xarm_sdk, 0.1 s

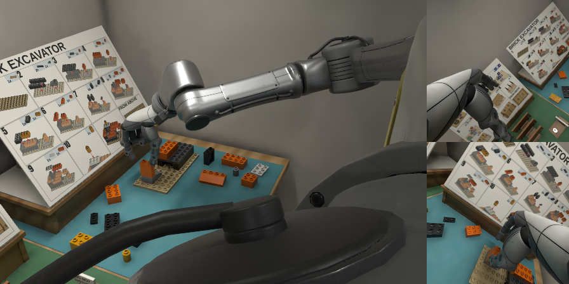R 719 -216 88, 3 1 -100, 96 26 3, 24, tips 14 22 134, 17 77 135, 7 48 70, -11 45 63. L 607 184 370, 0 0 -100, -100 0 0, 104, tips 9 10 133, 25 -112 135, 6 -113 135, -11 -113 131. Base. Camera 87 282 581, 55 -67 -50, -77 -63 0
right.set_servo_cartesian([719.2, -215.6, 87.6, 178.4, 0.0, 105.2])
right.set_gripper_position(198)
right.move_thumb(13.9, 22.0, 133.8)
right.move_index(17.0, 76.9, 135.5)
right.move_middle(7.3, 47.8, 70.5)
right.move_ring(-10.7, 45.2, 63.3)
left.set_servo_cartesian([606.8, 184.4, 370.3, 179.9, 0.1, -90.0])
left.set_gripper_position(850)
left.move_thumb(8.8, 9.9, 133.1)
left.move_index(24.9, -112.5, 134.8)
left.move_middle(6.5, -112.6, 135.3)
left.move_ring(-11.4, -113.3, 131.3)
base.move(0.0, 0.0, 0.0)

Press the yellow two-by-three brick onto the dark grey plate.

right.set_servo_cartesian([705.4, -169.6, 91.5, 179.1, -0.3, 105.2])
right.set_gripper_position(299)
right.move_thumb(11.9, 13.0, 133.8)
right.move_index(15.9, 87.9, 135.5)
right.move_middle(6.3, 47.8, 77.5)
right.move_ring(-10.7, 44.2, 69.3)
left.set_servo_cartesian([607.3, 184.6, 370.0, 179.9, 0.0, -90.0])
